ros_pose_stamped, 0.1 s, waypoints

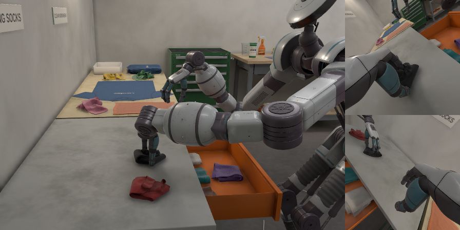R 671 -335 954, 13 6 -99, 90 42 14, 65, tips 21 15 153, 30 101 154, 6 101 155. L 830 96 831, 1 -14 -99, -7 99 -14, 67, tips 21 -15 153, 30 -102 154, 6 -101 154. Base. Camera 906 1321 1394, -13 -94 -30, -99 13 1
right_pose: {position: {x: 0.6706, y: -0.3350, z: 0.9537}, orientation: {x: 0.536, y: 0.841, z: 0.059, w: 0.037}}
right_gripper: {position: 0.0653}
right_thumb: {thumb_x: 0.0212, thumb_y: 0.0151, thumb_z: 0.1531}
right_index: {index_x: 0.0299, index_y: 0.1008, index_z: 0.1544}
right_middle: {middle_x: 0.0056, middle_y: 0.1008, middle_z: 0.1548}
left_pose: {position: {x: 0.8302, y: 0.0960, z: 0.8312}, orientation: {x: -0.033, y: 0.997, z: -0.071, w: 0.001}}
left_gripper: {position: 0.0665}
left_thumb: {thumb_x: 0.0211, thumb_y: -0.0146, thumb_z: 0.1531}
left_index: {index_x: 0.0301, index_y: -0.1018, index_z: 0.1544}
left_middle: {middle_x: 0.0056, middle_y: -0.1012, middle_z: 0.1541}
base: {forward: 0.0000, left: 0.0000, turn_left: 0.000}

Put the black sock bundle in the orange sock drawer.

right_pose: {position: {x: 0.6701, y: -0.3356, z: 0.9529}, orientation: {x: 0.537, y: 0.841, z: 0.058, w: 0.037}}
right_gripper: {position: 0.0652}
right_thumb: {thumb_x: 0.0213, thumb_y: 0.0154, thumb_z: 0.1531}
right_index: {index_x: 0.0299, index_y: 0.1002, index_z: 0.1544}
right_middle: {middle_x: 0.0057, middle_y: 0.0991, middle_z: 0.1548}
left_pose: {position: {x: 0.8155, y: 0.0890, z: 0.8296}, orientation: {x: -0.123, y: 0.990, z: -0.071, w: 0.008}}
left_gripper: {position: 0.0663}
left_thumb: {thumb_x: 0.0213, thumb_y: -0.0151, thumb_z: 0.1531}
left_index: {index_x: 0.0301, index_y: -0.1023, index_z: 0.1544}
left_middle: {middle_x: 0.0059, middle_y: -0.1019, middle_z: 0.1545}
